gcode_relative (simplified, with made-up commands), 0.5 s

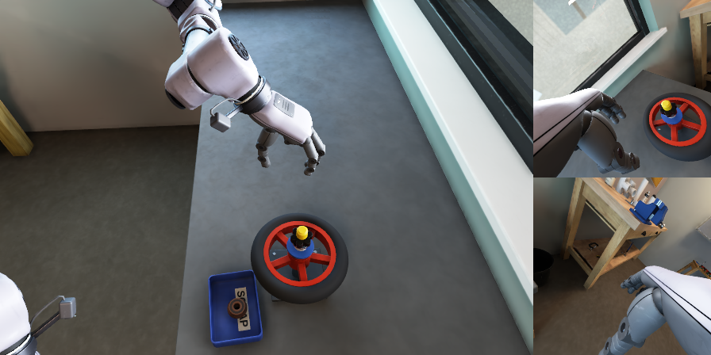R 619 68 81, 0 0 -100, 100 0 0, 96, tips 15 -12 123, 26 105 124, 5 106 125, -16 106 122, -40 102 103. L 395 523 249, 0 0 -100, -47 -88 0, 62, tips 15 -8 125, 24 -85 125, 5 -85 125, -11 -40 66, -27 -38 59. Base. Camera 789 349 735, -60 20 -77, 34 94 -1

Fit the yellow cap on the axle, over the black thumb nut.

M2
